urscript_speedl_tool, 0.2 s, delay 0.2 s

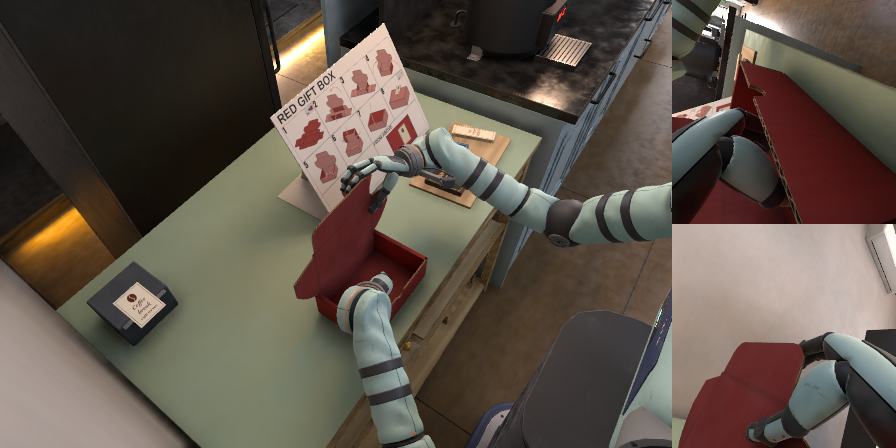R -2 652 581, -63 45 -63, -54 -84 -5, 66, tips 13 0 104, 18 79 105, 3 78 105. L 5 836 476, -33 90 28, -60 2 -80, 40, tips 13 -13 105, 18 -65 105, 3 -66 105. Base. Camera 853, -6 78 62, 100 7 0

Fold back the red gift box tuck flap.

speedl(in_tool([-0.003, -0.007, 0.004, -0.01, 0.02, -0.85]), a=5) # right
rq_move(48) # right
set_thumb([0.000, 0.000, 0.000]) # right
set_index([0.000, 0.000, 0.000]) # right
set_middle([0.000, 0.000, 0.000]) # right
speedl(in_tool([0.000, 0.000, 0.000, 0.00, 0.00, 0.00]), a=5) # left
rq_move(118) # left
set_thumb([0.000, 0.000, 0.000]) # left
set_index([0.000, 0.000, 0.000]) # left
set_middle([0.000, 0.000, 0.000]) # left
set_base([0.000, 0.000, 0.00])
